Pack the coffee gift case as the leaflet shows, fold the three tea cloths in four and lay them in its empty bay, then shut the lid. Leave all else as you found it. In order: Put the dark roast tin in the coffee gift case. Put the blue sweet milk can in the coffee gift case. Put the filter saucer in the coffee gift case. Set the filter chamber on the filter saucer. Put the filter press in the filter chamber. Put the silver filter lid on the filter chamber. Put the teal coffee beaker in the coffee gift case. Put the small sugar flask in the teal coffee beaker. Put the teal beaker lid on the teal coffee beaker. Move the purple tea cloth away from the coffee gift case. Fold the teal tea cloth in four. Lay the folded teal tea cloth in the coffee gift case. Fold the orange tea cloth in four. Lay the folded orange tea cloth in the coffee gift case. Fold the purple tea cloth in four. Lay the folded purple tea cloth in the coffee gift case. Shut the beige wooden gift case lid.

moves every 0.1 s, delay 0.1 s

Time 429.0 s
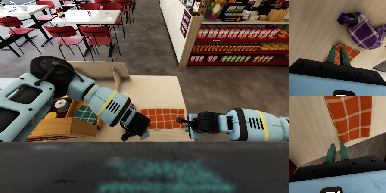C551 R562644309500597524504476597016e632569273 L499644310503597525458479588016e434551312 E500552

R497480500490507501500 L503481509489491500500
R496481501491508501500 L503481511491490500500e498487501
R496482503491509501500 L503482511492490500500
R497484503492508501500 L503484511492490500500
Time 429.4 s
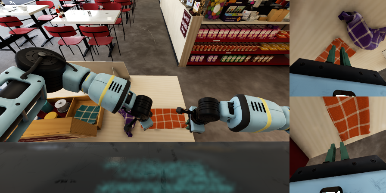C551 R560635310500600508517492598016e631565277 L501635315501600509444493582016e432545312 E500552

R497486502493507501500 L502486510493492500500
R498489502494506501500 L501489508494493501500
R498492501496505500500 L501492506496495501500
R499494501497503500500 L501494504497497500500
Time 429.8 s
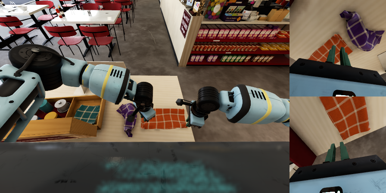C551 R560631311500600501525499597016e629564279 L502631318500600502437498577016e432544312 E500552

hold
R500499500 L500499501500499500500
hold
hold
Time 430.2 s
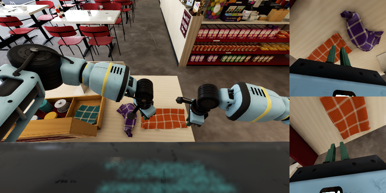C551 R559630311500600499526501597016e629564280 L502630318500600500435499576016e432544312 E500552

R499500500501502500512 L500501502500499500511
R498501500501504501500 L501501503500498500500
R498501500501506501500 L502501505500497500500
R498502500501508501500 L503501506500495500500
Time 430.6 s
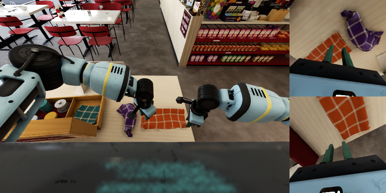C551 R559630311499600501531500595028e629564279 L502630320500600501433499574027e432544312 E500552

R496502499501510502500 L504501508501494499500
R495502499501512502500 L505501509501493499500
R494503500502514502500 L506501511501492499500
R494504499502516502500 L507502512501491499500
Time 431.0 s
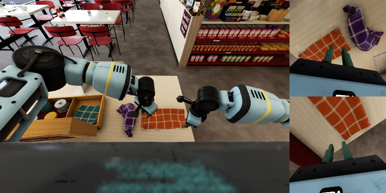C551 R557631310496600503548499588028e629566279 L504631324501600502426499567027e434545312 E500552

R494504499502517502500 L507502513501490499500
R493503499503517503500 L507501514500490500500
R493503500503517503500 L507501514500490500500
R493504499502517502500e498503500 L507502514501490499500
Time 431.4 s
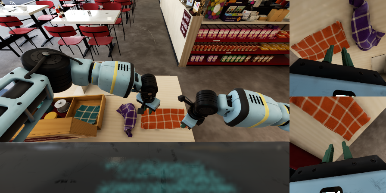C551 R554633310494599508569498572028e629569278 L508631330501600502416499555027e438547312 E500552

R493504499502517502500 L507502514502489499500
R492503499503517503500 L507502513501490499500
R492505499502517503500 L508504512501490499500
R491506501502517502500 L510504512501490499500
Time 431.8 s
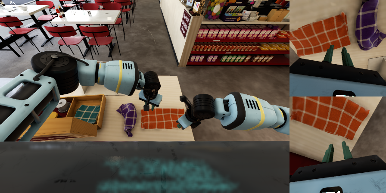C551 R550635310493599514587499549028e627572279 L511633337502600504408500539027e442549312 E500552

R489509502503516502500 L513506510501490499500
R487511502503515502500 L515509508501489500500
R485513503503514501500 L519511506501489500500
R483514504503513500500 L521513506500489500500
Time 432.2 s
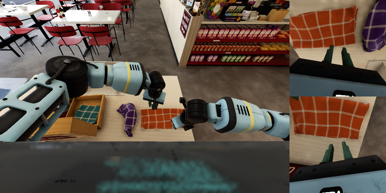C551 R545639311494598519595500531028e622578281 L517636340501600505403500526027e450553311 E500552

R483516504503513500500 L521514505500489500500
R483516504503513501500 L521514504501490500500
R485514503503512501500 L519513503501491499500
R486512503503510500500 L517511503501492499500
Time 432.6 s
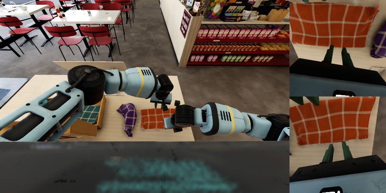C551 R537646313498597524599500512028e614586283 L526643341500600505401500510027e461559308 E500552

R488510503502508500500 L513509503501493500500
R491508502502507501500 L511508502500495500500
R493506501502505501500e493505503 L508505502500496500500
R495504501501504500500 L506503501500497500500
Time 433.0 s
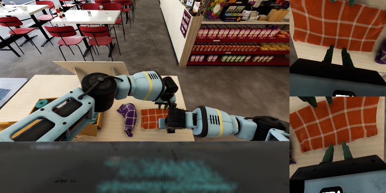C551 R533650313500596528600500501028e609590284 L531646342500600506400500502027e468563305 E500552

L503502501
R499500501
hold
hold
hold
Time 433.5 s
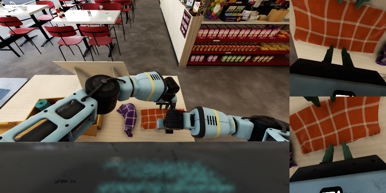C551 R533650314500596528600500499028e608590284 L532646342500600506400500500027e470563304 E500552

L500500500
Le497508499
Le495514498
Le496514497
L499501500e497511497
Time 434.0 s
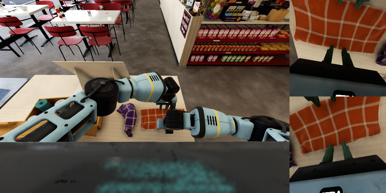C551 R533650313500596528600500499028e608590284 L532646342500600506400500500027e468568304 E500552

R500501500 L499502500e499507497
R500502500 L500504500e501504498
R500503500500499500500 L501505500
R500504500 L500507500
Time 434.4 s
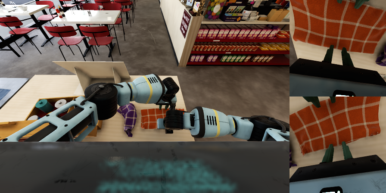C551 R533651314500596528600500499028e608590284 L532647343500600506400500500027e469570303 E500552

R500505501500499500500 L500508501
R500506501 L500510500
R500506500500499500500 L500511500
R500505500 L500510500501500500500
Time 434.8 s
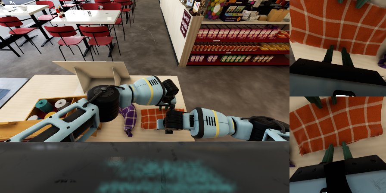C551 R533653314500596528600500501028e608591284 L532651343500600506400500500027e470572301 E500552

R500505501500499500500 L500509500
R500504501 L500508500
R500503500500499501500 L500505501
R500502500 L500503501
